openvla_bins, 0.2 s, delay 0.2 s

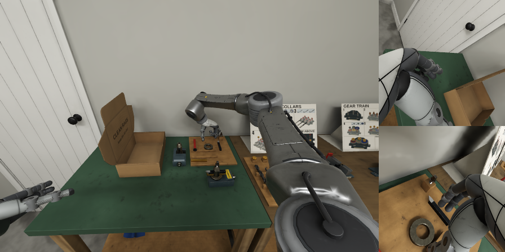R 120 68 866, 1 87 49, 92 -19 33, 67, tips 12 10 134, 25 93 136, 7 93 135, -11 43 71. L -341 160 360, 46 -16 88, 86 -16 -48, 104, tips 9 10 133, 25 -112 135, 6 -113 135, -11 -113 131. Base. Camera 573, 0 -87 -49

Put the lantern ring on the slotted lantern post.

128 142 138 128 128 128 165 128 128 128 128 128 128 128 128 128 128 128 128 128 128 128 128 128 128 255 128 128 128 128 128 128 128 128 128 128 128 128 128 128 128
